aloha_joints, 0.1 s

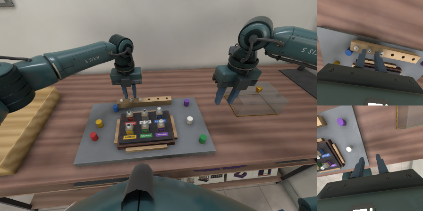R joints 97 59 -90 111 -85 94 -128, 425 -262 158, 0 0 -100, 0 -100 0, 34. L joints 87 13 -91 62 -92 87 -131, 568 65 86, 1 0 -100, 0 -100 0, 25. Torso joints 346. Base. Camera 110 -8 476, 70 -7 -71, -10 -99 0
[1.524, 0.228, -1.581, 1.087, -1.606, 1.526, -2.285, 0.22, 1.687, 1.034, -1.567, 1.934, -1.476, 1.643, -2.234, 0.31, 0.346, 0.000, 0.000, 0.000]

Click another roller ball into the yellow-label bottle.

[1.516, 0.230, -1.585, 1.086, -1.611, 1.517, -2.287, 0.22, 1.687, 1.032, -1.567, 1.934, -1.476, 1.643, -2.232, 0.31, 0.346, 0.000, 0.000, 0.000]
